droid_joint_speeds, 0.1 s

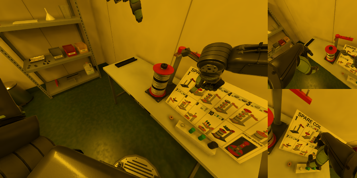R joints 125 34 -115 111 83 -92 118, 480 -181 254, 1 2 -100, 69 -73 -1, 30, tips 16 16 107, 16 79 108, 6 44 74, -10 41 66, -21 39 59. L joints 147 36 -80 103 102 -104 101, 360 103 549, 22 -31 -93, -90 -42 -8, 29, tips 15 -16 125, 15 -77 125, 6 -43 74, -10 -41 66, -21 -39 60. Torso joints 338. Base. Head 17 45. Camera 99 26 569, 67 21 -71, 30 -95 0

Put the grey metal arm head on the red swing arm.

[0.00, 0.00, 0.00, 0.00, 0.00, 0.00, 0.00, 0.68, 0.000, 0.000, 0.000, 0.000, 0.000, 0.000, 0.000, 0.000, 0.000, 0.000, 0.000, 0.000, 0.000, 0.000, 0.000, 0.00, 0.00, 0.00, 0.00, 0.00, 0.00, 0.00, 0.70, 0.000, 0.000, 0.000, 0.000, 0.000, 0.000, 0.000, 0.000, 0.000, 0.000, 0.000, 0.000, 0.000, 0.000, 0.000, 0.000, -0.161, -0.267, 0.46, 0.00, 0.00]
